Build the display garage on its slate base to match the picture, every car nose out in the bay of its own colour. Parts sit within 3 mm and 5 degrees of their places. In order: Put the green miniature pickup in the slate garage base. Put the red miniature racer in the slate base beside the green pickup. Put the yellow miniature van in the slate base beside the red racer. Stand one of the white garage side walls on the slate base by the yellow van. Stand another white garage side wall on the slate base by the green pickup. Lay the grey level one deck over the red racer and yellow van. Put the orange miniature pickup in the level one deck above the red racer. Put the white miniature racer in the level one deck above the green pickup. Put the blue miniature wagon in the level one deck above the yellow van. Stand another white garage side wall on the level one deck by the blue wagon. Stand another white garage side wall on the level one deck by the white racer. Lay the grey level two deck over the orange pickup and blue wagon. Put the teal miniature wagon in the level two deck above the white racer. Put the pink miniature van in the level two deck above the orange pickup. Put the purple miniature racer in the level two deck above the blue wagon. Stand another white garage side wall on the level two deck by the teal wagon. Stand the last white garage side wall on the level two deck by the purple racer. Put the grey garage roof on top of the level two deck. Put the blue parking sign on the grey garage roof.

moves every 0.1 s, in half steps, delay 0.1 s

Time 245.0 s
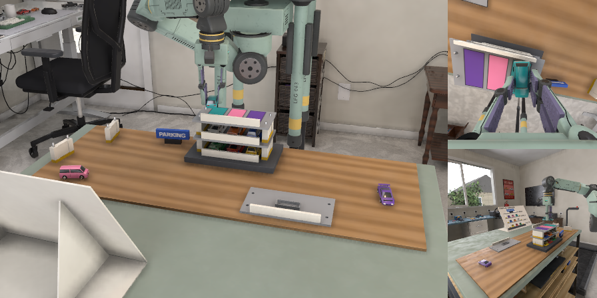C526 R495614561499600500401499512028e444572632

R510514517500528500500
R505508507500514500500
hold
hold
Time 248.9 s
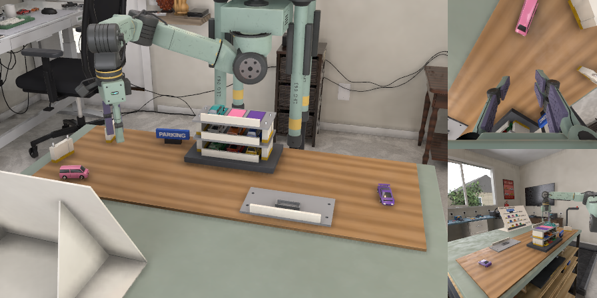C526 R425633540502600501470500595048e438585628

R387542462499544503500
R405536468499536503500
R435524476500526504500
R460512483498516505500
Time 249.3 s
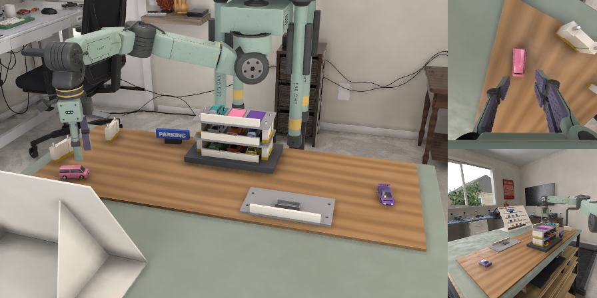C526 R406641534502600501495499600048e439590616

R481504491497508503500
hold
hold
hold
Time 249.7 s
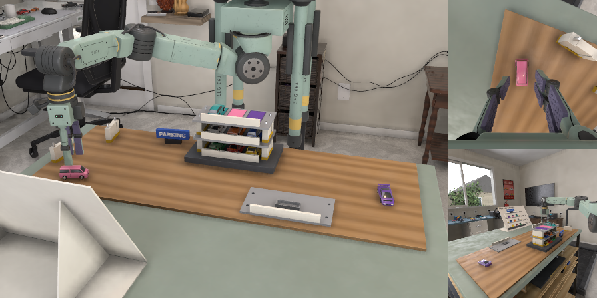C526 R403642533500600500499500600048e439591615

hold
R500510500
R500524500
R500538500
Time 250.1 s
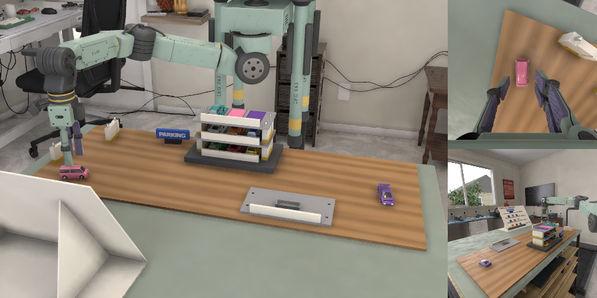C526 R403644533500600500499500600048e438592616

R502544499
R500540500
R500532500500500500475
R500520500
